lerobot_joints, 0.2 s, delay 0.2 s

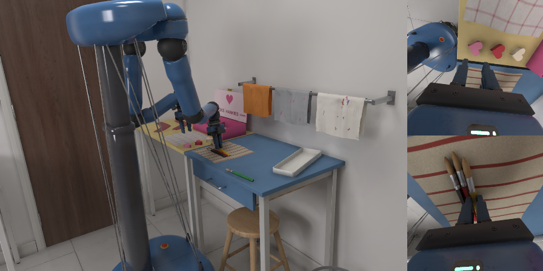R joints -41 24 65 -9 -97 131, 451 66 822, 0 -21 -98, 100 0 0, 13. L joints 8 -15 127 1 -107 -98, 349 252 902, 9 -1 -100, 100 0 9, 33. Torso joints 737. Base. Camera -519 -1444 1431, 48 83 -29, 85 -52 -7
{"right_j1.pos": -41.4, "right_j2.pos": 23.6, "right_j3.pos": 65.4, "right_j4.pos": -8.8, "right_j5.pos": -97.0, "right_j6.pos": 130.8, "right_grip.pos": 14, "left_j1.pos": 8.5, "left_j2.pos": -14.6, "left_j3.pos": 126.6, "left_j4.pos": 1.1, "left_j5.pos": -107.2, "left_j6.pos": -98.1, "left_grip.pos": 35, "t1.pos": 736.6, "forward.pos": 0.0, "left.pos": 0.0, "turn_left.pos": 0.0}

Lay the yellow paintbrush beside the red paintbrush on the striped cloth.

{"right_j1.pos": -41.3, "right_j2.pos": 23.6, "right_j3.pos": 65.4, "right_j4.pos": -8.8, "right_j5.pos": -97.0, "right_j6.pos": 130.7, "right_grip.pos": 30, "left_j1.pos": 8.5, "left_j2.pos": -14.6, "left_j3.pos": 126.6, "left_j4.pos": 1.1, "left_j5.pos": -107.2, "left_j6.pos": -98.1, "left_grip.pos": 35, "t1.pos": 736.5, "forward.pos": -0.1, "left.pos": -0.1, "turn_left.pos": 0.0}
